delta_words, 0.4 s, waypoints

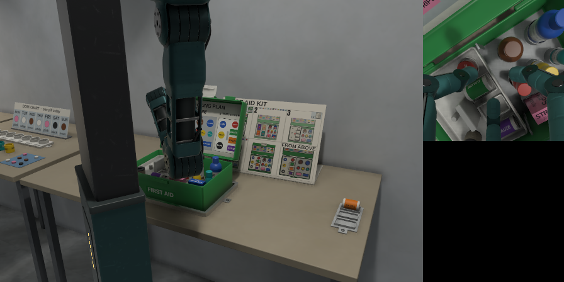R -116 445 1202, 23 95 20, 1 20 -98, 45, tips 0 -31 152, 26 15 153, -27 16 152. Base. Camera 1391, -1 33 94, 100 3 0

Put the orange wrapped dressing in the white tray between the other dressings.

R right 110 up 18 near 24 tipaway 3 cw 23 tipleft 6t500500500i500500500m500500500 B500500500
